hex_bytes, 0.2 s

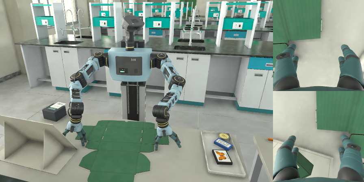R -381 744 992, -22 98 2, 97 22 -10, 112, tips 19 -66 131, 19 66 131, -19 66 131, -19 -66 131. L 170 744 937, 22 98 -2, 97 -22 -10, 112, tips 19 66 131, 19 -66 131, -19 -66 131, -19 66 131. Base. Camera 771, 0 40 92, 100 1 0

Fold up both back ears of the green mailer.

7FF8487EA8008008000008008008008008008008008008008008008007FF7C07F6800800800000800800800800800800800800800800800800800800800
